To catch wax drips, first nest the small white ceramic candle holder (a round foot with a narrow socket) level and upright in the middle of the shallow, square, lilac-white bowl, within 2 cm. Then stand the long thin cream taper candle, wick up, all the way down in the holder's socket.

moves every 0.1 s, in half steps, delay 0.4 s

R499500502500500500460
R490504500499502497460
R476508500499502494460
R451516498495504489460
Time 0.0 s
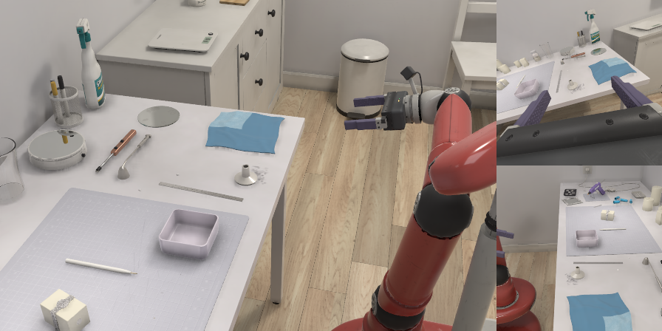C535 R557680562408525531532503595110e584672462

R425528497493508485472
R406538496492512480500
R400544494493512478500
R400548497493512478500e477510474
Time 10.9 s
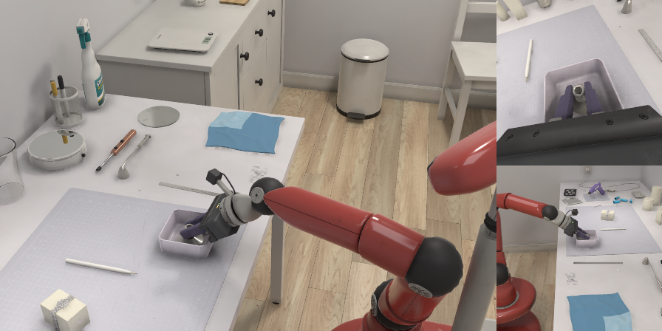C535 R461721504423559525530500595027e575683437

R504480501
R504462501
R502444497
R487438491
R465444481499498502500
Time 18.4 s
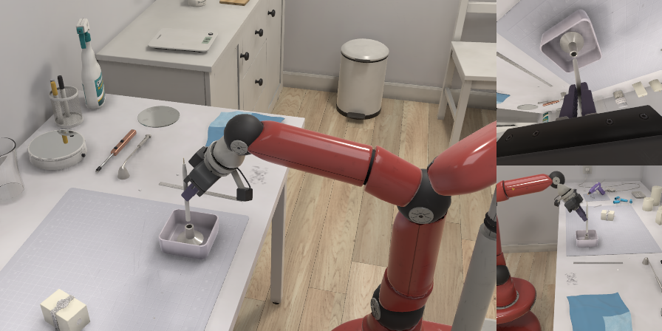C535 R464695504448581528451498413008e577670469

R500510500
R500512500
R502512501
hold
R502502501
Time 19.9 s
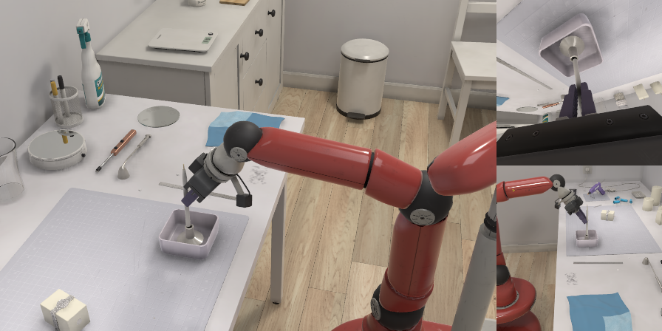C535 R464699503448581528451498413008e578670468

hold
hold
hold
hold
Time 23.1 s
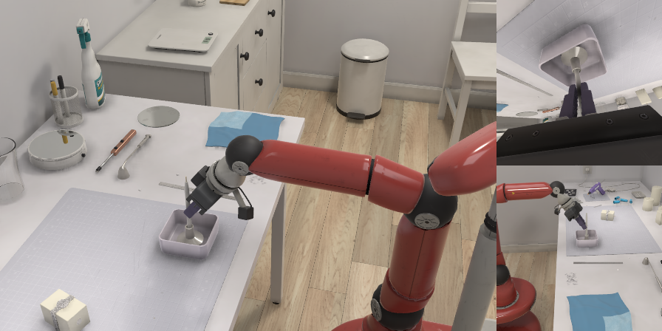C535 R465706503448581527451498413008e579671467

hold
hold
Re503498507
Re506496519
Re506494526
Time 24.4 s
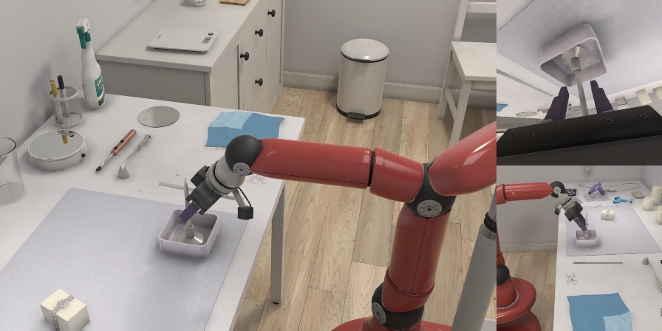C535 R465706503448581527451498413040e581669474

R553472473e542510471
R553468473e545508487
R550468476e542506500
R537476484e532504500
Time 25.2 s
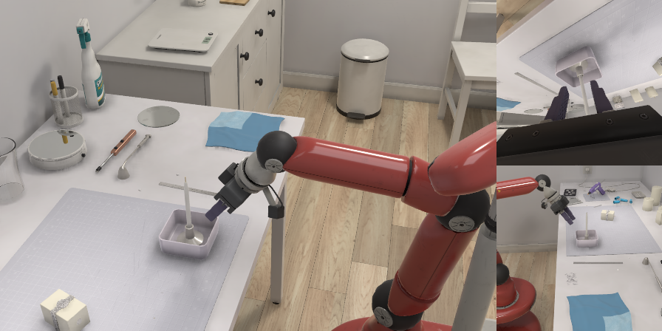C535 R482698494448581527451498413040e596672465

R501500503
hold
hold
hold
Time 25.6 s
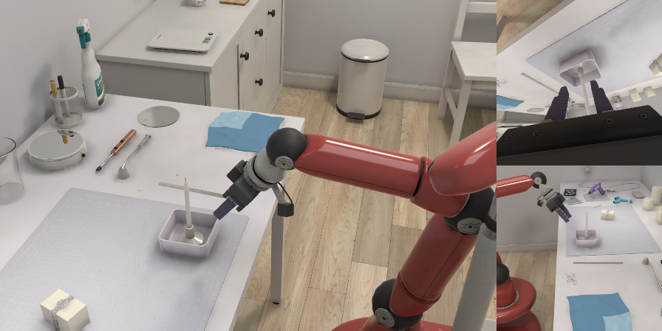C535 R484696493448581527451498413040e597672465

hold
hold
hold
hold
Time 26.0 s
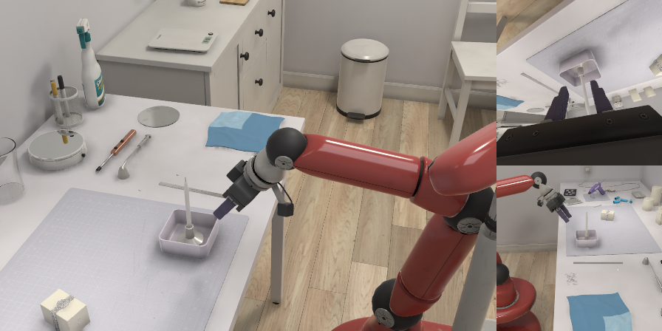C535 R484696493448581527451498413040e597672465

hold
hold
hold
hold
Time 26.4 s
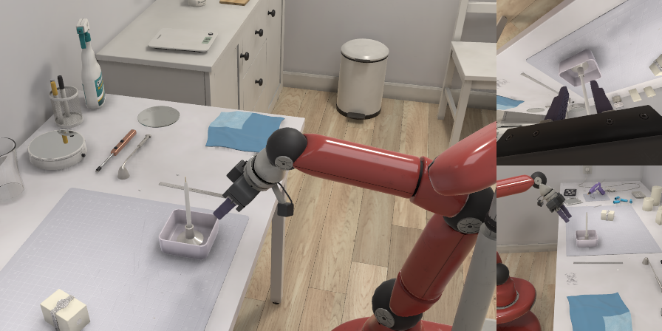C535 R484696493448581527451498413040e597672465

done
